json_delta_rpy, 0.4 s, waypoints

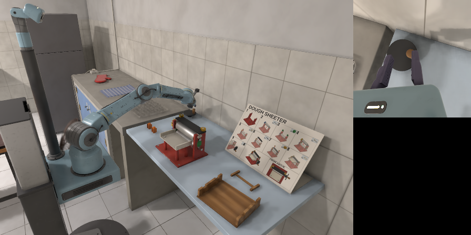R 885 185 107, 67 37 -65, 48 -87 0, 38. Base. Camera -100 -1003 752, 51 74 -44, 82 -57 1

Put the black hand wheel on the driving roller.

{"arm": {"position": {"x": 14.8, "y": 3.8, "z": -51.1}, "rotation": {"roll": 0.0, "pitch": -0.1, "yaw": 0.0}}, "base": {"forward": -0.1, "left": 0.0, "turn_left": 0.0}}
